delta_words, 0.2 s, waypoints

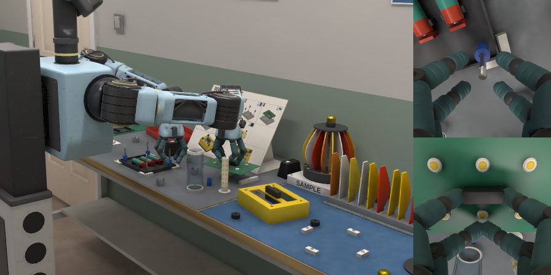R 81 537 1696, 0 100 0, 81 1 -59, 32, tips 19 -23 130, 19 25 131, -19 5 125, -19 -4 125. L -111 563 1795, 0 100 0, 94 0 34, 26, tips 18 21 131, 19 -21 131, -19 -20 131, -19 21 131. Base. Camera 604, 1 26 97, 100 -2 0

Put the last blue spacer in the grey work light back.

R up 66 near 31 tipaway 0 close 15t500531486i500453472m500476484r500524483 L right 4 up 48 near 3 cw 3 open 1i500499500m500500499r500500500 B500500500
